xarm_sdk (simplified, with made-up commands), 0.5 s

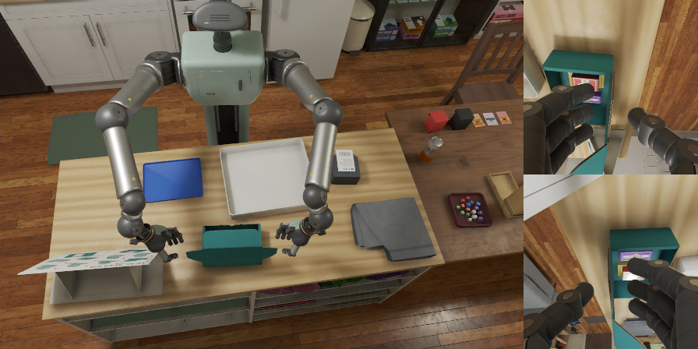R 710 -195 229, 2 44 -90, -100 -2 -3, 32, tips 0 -26 145, 23 25 147, 0 24 146, -23 24 146. L 712 196 231, 0 -40 -92, 100 1 0, 33, tips 0 26 145, 23 -24 146, 0 -25 147, -23 -24 147. Base. Camera 1190 21 1584, -49 7 -87, 7 100 4
right.set_servo_cartesian([709.8, -194.6, 228.6, -178.0, 26.0, -88.2])
right.set_gripper_position(217)
right.move_thumb(0.0, -25.9, 144.6)
right.move_index(23.0, 24.6, 146.5)
right.move_middle(0.0, 23.9, 146.2)
right.move_ring(-23.0, 24.5, 146.3)
left.set_servo_cartesian([712.0, 195.8, 230.6, 179.9, 23.8, 90.3])
left.set_gripper_position(223)
left.move_thumb(0.0, 26.3, 144.9)
left.move_index(23.0, -24.4, 146.2)
left.move_middle(0.0, -24.5, 146.8)
left.move_ring(-23.0, -24.4, 146.7)
base.move(0.0, 0.0, 0.0)

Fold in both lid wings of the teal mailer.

right.set_servo_cartesian([713.0, -196.1, 229.1, -180.2, 24.6, -89.6])
right.set_gripper_position(218)
right.move_thumb(0.0, -25.6, 144.4)
right.move_index(23.0, 24.7, 146.4)
right.move_middle(0.0, 24.0, 146.2)
right.move_ring(-23.0, 24.2, 146.1)
left.set_servo_cartesian([711.1, 196.1, 231.3, 179.9, 23.7, 90.4])
left.set_gripper_position(224)
left.move_thumb(0.0, 25.6, 145.0)
left.move_index(23.0, -24.0, 146.2)
left.move_middle(0.0, -24.6, 146.8)
left.move_ring(-23.0, -23.8, 146.8)
base.move(0.0, 0.1, 0.0)
